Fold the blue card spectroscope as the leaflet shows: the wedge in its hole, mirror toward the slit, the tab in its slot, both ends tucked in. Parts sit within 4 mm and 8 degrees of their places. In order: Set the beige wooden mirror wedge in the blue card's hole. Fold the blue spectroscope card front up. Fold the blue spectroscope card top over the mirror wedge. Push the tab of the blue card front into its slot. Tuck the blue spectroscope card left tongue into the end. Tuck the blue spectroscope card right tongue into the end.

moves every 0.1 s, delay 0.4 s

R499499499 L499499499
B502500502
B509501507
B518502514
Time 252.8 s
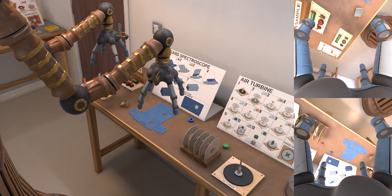C533 R517676520500600500452500588195t500390679i609500679m500609679r391500679e435640463 L447681638500600500548500412195t500610679i610500679m500390679r390500679e370642575

B525504520
B532505526
B537505530
B540505532
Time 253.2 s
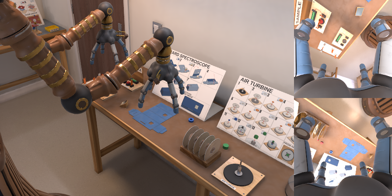C533 R518676523500600500451500587195t500390679i609500679m500609679r391500679e437640465 L446680640500600500549500413195t500610679i610500679m500390679r390500679e370642576

B540506533
B539506532
B537505530
B533505527
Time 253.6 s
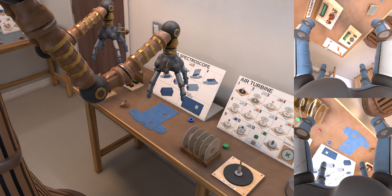C533 R527676548500600500444500583195t500390679i609500679m500609679r391500679e450639481 L446681658500600500556500417195t500610679i610500679m500390679r390500679e375641586

B526504522
B518503515
B510501508
hold
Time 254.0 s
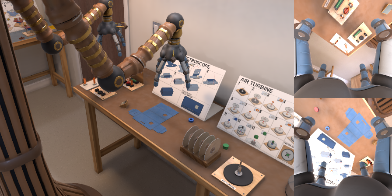C533 R534676575500600500436500577195t500390679i609500679m500609679r391500679e463640502 L442681678500600500564500423195t500610679i610500679m500390679r390500679e378642599

hold
hold
hold
hold
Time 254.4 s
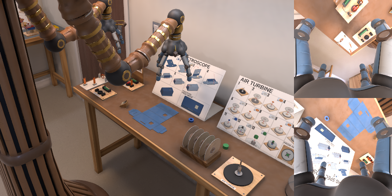C533 R536676587500600499433500574195t500390679i609500679m500609679r391500679e469640513 L440681686500600499567500426195t500610679i610500679m500390679r390500679e379642606

hold
hold
hold
hold
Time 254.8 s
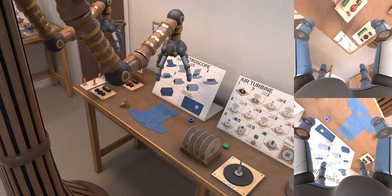C533 R535676586500600500433500574195t500390679i609500679m500609679r391500679e469640513 L440681685500600500567500426195t500610679i610500679m500390679r390500679e379642606

R497499499t500505500i495500500m500495500r505500500 L499497497500502500500t500495500i495500500m500505500r505500500
R496499500500499500500t500510500i490500500m500490500r510500500 L499497496500504500500t500489500i489500500m500511500r511500500
R495499501t500511500i489500500m500489500r511500500e504499499 L499497496500504499500t500489500i488500500m500512500r512500500
R495499501500499500500t500509500i489500500m500489500r511500500e505499498 L499497495500504499500t500491500i489500500m500511500r511500500
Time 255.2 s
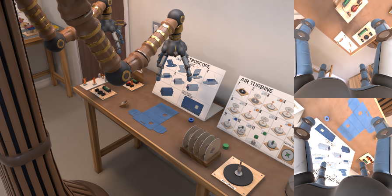C533 R536676587500600500433500574195t500390679i609500679m500609679r391500679e469640513 L440681685500600500567500426195t500610679i610500679m500390679r390500679e380642606

R495498500500499500500t500506500i489500500m500489500r511500500e504499498 L499496495501504499500t500494500i489500500m500511500r511500500
R495498501500498500500t500505500i489500500m500489500r511500500e506498498 L499496495501504500500t500495500i489500500m500511500r511500500
R495498501t500506500i489500500m500489500r511500500e508498496 L498497495500504500500t500494500i489500500m500511500r511500500
R495498500501499500500t500507500i489500500m500489500r511500500e508498495 L498497495500504499500t500493500i489500500m500511500r511500500
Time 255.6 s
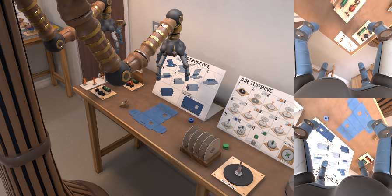C533 R534676587500600500432500574177t500402679i598500679m500598679r402500679e469640512 L440680684501600500563499422176t500598679i598500679m500402679r402500679e379642605

R495499500t500508500i489500500m500489500r511500500e507498495 L498497496500504499500t500492500i489500500m500511500r511500500
R494499500500499501500t500508500i489500500m500489500r511500500e507498496 L499497496500504500500t500492500i488500500m500512500r511500500
R494498500t500509500i489500500m500489500r511500500e507498498 L500496496500504500500t500491500i488500500m500512500r512500500e505500498
R495498501500499500500t500509500i489500500m500489500r511500500e507498498 L500494497501504499500t500491500i488500500m500512500r512500500e512499493
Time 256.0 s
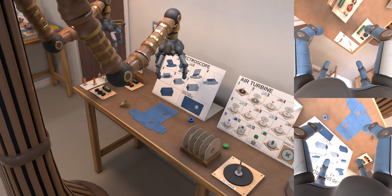C533 R532675588500600500431501572155t500410679i584500679m500584679r416500679e471640510 L440679682501600501558500418154t500590679i584500679m500416679r416500679e378643604

R495499500500498500500t500509500i488500500m500488500r512500500e506498497 L500495496500504499500t500491500i488500500m500512500r512500500e517499488
R495499500t500509500i488500500m500488500r512500500e506498498 L499498494500504500500t500491500i488500500m500512500r512500500e518498486
R494499500500499500500t500510500i488500500m500488500r512500500e505498498 L498497494500505500500t500489500i488500500m500512500r512500500e519498486
R493498501501498500500t500512500i487500500m500487500r513500500e505498498 L498496494500505500500t500488500i488500500m500512500r512500500e520497485
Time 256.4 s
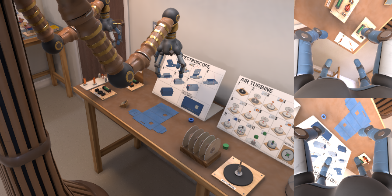C533 R530675589500600500430500571130t500421679i571500679m500571679r429500679e473640508 L440677681502600501552499415129t500579679i570500679m500430679r430500679e378643603

R492499501t500512500i487500500m500487500r513500500e506498497 L498496493501505500500t500488500i487500500m500513500r513500500e519497485
R492499501500499500500t500512500i487500500m500487500r513500500e506498498 L498495493501506500500t500487500i487500500m500513500r513500500e518496486
R493498501500498500500t500513500i487500500m500487500r513500500e506498499 L498495493500506500500t500487500i487500500m500513500r513500500e517496488
R493498501t500513499i494500499m500494499r506500499e506497499 L498496494500506500500t500487500i487500500m500513500r513500500e515496490
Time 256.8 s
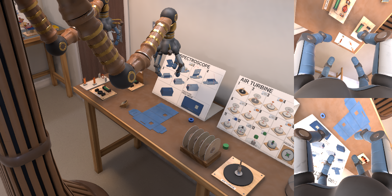C533 R528675589500600500428501569103t500433679i556500679m500556679r444500679e474639506 L439676679504600500546499411101t500566679i555500679m500445679r445500679e384643596

R492498501500498501500t500513499i495500499m500495499r505500499e506497499 L498496494500505500500t500487500i487500500m500513500r513500500e514496491
R492498501t500502499i495500498m500495498r505500498e506498499 L499496494500505499500t500487499i487500499m500513499r513500499e514496491
R493498501500499500500t500506497i485500495m500485495r515500495e505498499 L499496494500506499500t500487499i487500499m500513499r513500499e513496491
R491498502500498500500t500504500i500500501m500500501r500500501e506497499 L498494493501508500500t500488500i494500500m500506500r506500500e515494489
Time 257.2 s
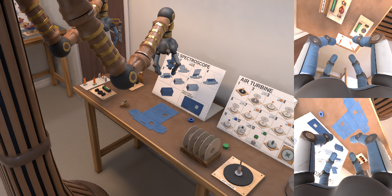C533 R525675590500600500426500568071t500450679i540500679m500540679r459500679e476639504 L439674676505600501538499407069t500549679i539500679m500461679r460500679e391642589

R484497504500496500500t500502501i504500502m500504502r496500502e507497498 L497491488501513499500t500489500i495500500m500505500r505500500e522491482
R479497505500495500500t500501502e508497497 L496489483501517498500t500497500i497500499m500503499r503500499e528489476
R476497505500494500500t500502500i497500499m500497499r503500499e508497497 L496487479501520498500t500495497i487500495m500513495r513500495e531486473
R472496506500493501500t500509496i485500494m500485494r515500494e509496498 L495485476501524498500t500497500i499500500m500501500r501500500e534481471
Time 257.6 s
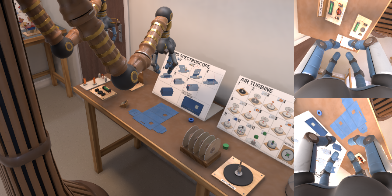C533 R521674591500600500425500566052t500459677i531500676m500531676r469500676e477639503 L438673674507600501529499404037t500532679i524500679m500476679r476500679e395641585

R468495508500492501500t500501500i501500500m500501500r499500500e509495500 L495484473501527498500t500497501e537476470
R466495509500492500500e508495502 L495484472501528497500t500498501e537474471
R466496510501492500500e507496504 L495484472501529497500t500497498i495500497m500505497r505500497e535472474
R466496510501492501500t500499501e506496506 L494484472501529498500t500499500i501500500m500499500r499500500e534471477
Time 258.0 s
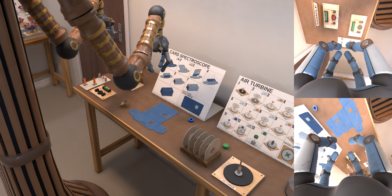C533 R512673594500600500420501559052t500462678i534500678m500534678r466500678e479638501 L437668667511599500501500400021t500524677i516500677m500484677r484500677e404637574

R466496509500492501500e505496508 L494484472501529498500e532470480
R466496509500492501500e503496509 L494484472501529498500e529469482
R466497509500492501500e501497510 L495485472501529498500e526469483
R466497510500492500500e501497511 L495486472501529497500e523470484
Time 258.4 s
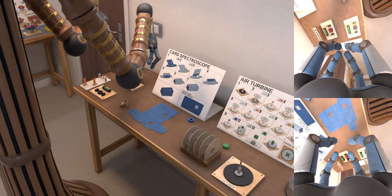C533 R500671598501600500414501550053t500463678i536500678m500536678r464500678e482637501 L435662656516599498464504407020t500521678i519500678m500481678r481500678e418627559

R465498510500493500500e507493511 L494486472501528497500e520471485
R465499509501496500500e515489511 L494487472501528497500e517473485
R469500508e517487511 L494489471501529497500e514475485
R477503506500499501500e515488510 L494490470501529497500e511476484
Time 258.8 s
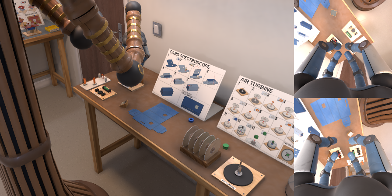C533 R485670603500600500408500539054t500462679i537500678m500537678r463500678e483636505 L432656643519598492427509432022t500521679i520500678m500480678r480500678e430614548

R485504504e512490507 L495493471501527497500e511474482
R492502501e507495503 L495499472501521498500e511471480
R497500500 L495502476500514499500e509474482
L497502486e505485491
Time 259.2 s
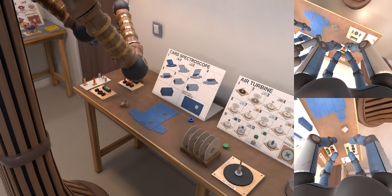C533 R469670608501600500405501533054t500463679i537500678m500537678r463500678e488632510 L429650628520597485404516475022t500521679i520500678m500480678r479500678e437602539

hold
hold
hold
L498499501
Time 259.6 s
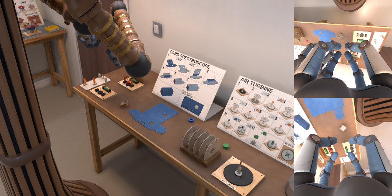C533 R467671608500600500405500532054t500463679i537500678m500537678r463500678e491629511 L427650616518596481402519503022t500521679i520500678m500480678r479500678e440590530

hold
R498499499 L497498499
R497499499
hold
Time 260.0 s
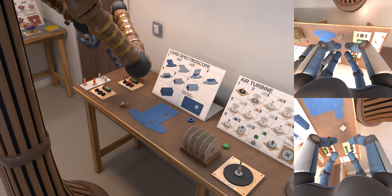C533 R467671609500600500405500532054t500463679i537500678m500537678r463500678e491629511 L428650616518597481402519503022t500521679i520500678m500480678r479500678e440589529

hold
L498500501
R499501500 L498501501
R499504500e501504501 L498505500e501505501
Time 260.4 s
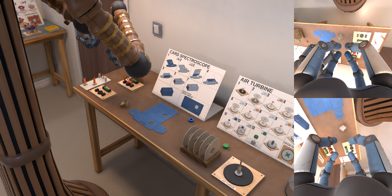C533 R466671608500600500405500532054t500463679i537500678m500537678r463500678e490629511 L427650616518597481402518502022t500521679i520500678m500480678r479500678e440589529

R498509499e501510501 L498510499e501511501
R498514499e501515501 L499514499e501516501
R499519500e501518501 L499518500e500519501
R499523500e500520500 L499523500e500521501
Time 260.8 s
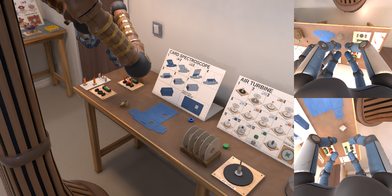C533 R467672608500600500405500532054t500463679i537500678m500537678r463500678e490629511 L427650617518597481402518502022t500521679i520500678m500480678r479500678e440589530

R499524500e500521500 L499525500e500522501
R499522500e500521500 L498523500e500522501
R498520500e500520501 L498520500e500521501
R498519500e501519501 L499519499e501519501
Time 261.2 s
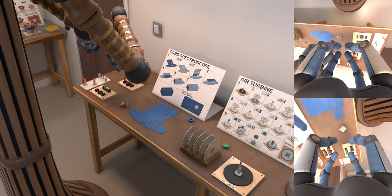C533 R466678608500600500405500532054t500463679i537500678m500537678r463500678e490636511 L427657616518597481402518502022t500521679i520500678m500480678r479500678e440596529

R499520500e501519501 L499520499e501520501
R499519499e501519501 L498519500e501520502
R499519499e501519500 L498519500e501520502
R499519500e501519501 L499519500e501520501
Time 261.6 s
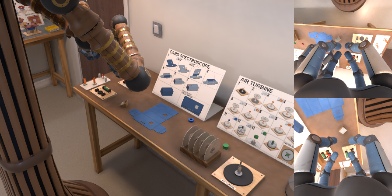C533 R466690608500600500405500532054t500463679i537500678m500537678r463500678e490645511 L427668616518597481402518502022t500521679i520500678m500480678r479500678e440606529

R499519500e501520501 L499520500e501520501
R498520500e500520501 L499520500e501521501
R498519500e501519501 L498519500e501520501
R499518500e501519501 L498519500500501500500e501520501
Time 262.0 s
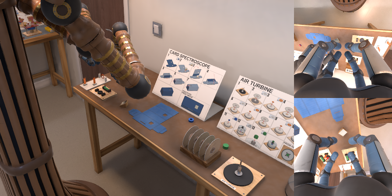C533 R467699608500600500405500532054t500463679i537500678m500537678r463500678e490654511 L427677616518597481402518502022t500521679i520500678m500480678r479500678e440614529

R499519500e501519501 L499519500e501520501
R498519500e501519501 L499518500e501520501
R499519499e501519501 L499519500e501520501
R499520499e500520500 L498520500e500520501
